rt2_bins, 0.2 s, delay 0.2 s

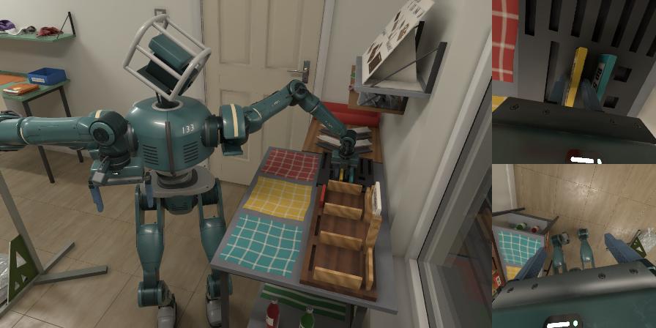R 403 -105 1101, 0 0 -100, 0 -100 0, 110. L -67 732 801, -17 9 -98, 45 89 1, 31. Base. Camera 1103 71 1629, -84 16 -52, 17 99 2

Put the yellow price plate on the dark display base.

0 128 128 128 128 128 128 0 128 128 128 128 128 128 255 128 128 128
